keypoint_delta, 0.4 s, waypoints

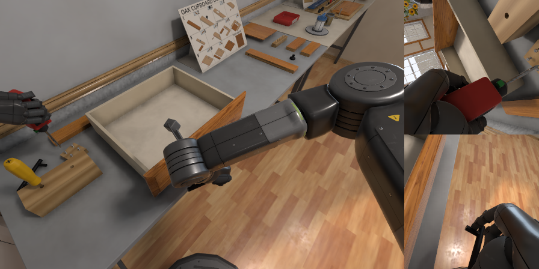R 9 503 265, -23 97 9, 86 16 49, 58, tips 16 -5 125, 16 91 126, 7 45 63, -10 43 56, -22 41 51. L -468 378 408, 0 56 83, -96 -24 16, 15, tips 21 -32 123, 25 -75 126, 5 -50 112, -10 -38 102, -21 -41 100. Base. Head 5 48. Camera 582, 0 77 64, 100 0 0

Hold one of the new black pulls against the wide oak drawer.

R455501522548517502502492515t500521502i501476499m500500501r500500500l501499501 L500499500514504497486497502t497473489i499512499m500507495r500506492l501502499 B500500500
